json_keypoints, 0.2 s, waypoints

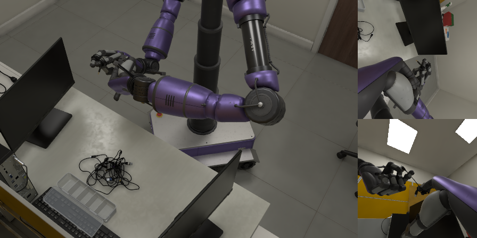R 562 233 1008, 63 78 -3, 35 -24 91, 168, tips 26 -19 216, 41 187 217, 10 183 219, -17 71 115, -37 68 105. L 473 233 1134, -16 -99 -2, -60 8 79, 0, tips 37 -77 141, 30 -84 218, 10 -77 130, -18 -70 116, -39 -68 105. Camera 471 1529 2286, -12 -62 -78, -98 17 2
{"right": {"points": [486.8, 139.4, 1012.0, 529.2, 255.4, 922.6, 594.6, 210.6, 1093.0], "thumb": [26.1, -19.2, 216.0], "index": [41.2, 186.9, 216.7], "middle": [10.2, 183.3, 218.8], "ring": [-17.3, 70.5, 115.3], "little": [-37.1, 68.4, 104.5]}, "left": {"points": [492.5, 351.9, 1136.5, 467.4, 234.3, 1141.7, 479.5, 232.7, 1125.8], "thumb": [36.7, -76.7, 140.7], "index": [30.2, -84.0, 218.0], "middle": [10.4, -76.6, 130.3], "ring": [-17.7, -70.2, 115.9], "little": [-38.8, -67.6, 104.5]}}

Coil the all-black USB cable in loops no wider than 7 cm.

{"right": {"points": [486.4, 139.7, 1012.4, 528.2, 255.6, 922.6, 594.6, 210.9, 1092.7], "thumb": [26.2, -19.3, 216.3], "index": [42.8, 191.9, 214.0], "middle": [10.3, 184.2, 218.9], "ring": [-17.7, 69.8, 115.3], "little": [-37.3, 68.5, 104.0]}, "left": {"points": [493.7, 351.2, 1138.6, 468.6, 233.6, 1143.3, 480.7, 232.1, 1127.4], "thumb": [36.9, -77.4, 140.9], "index": [29.7, -84.0, 218.2], "middle": [10.4, -76.6, 130.2], "ring": [-17.8, -70.2, 115.8], "little": [-38.8, -68.3, 104.4]}}
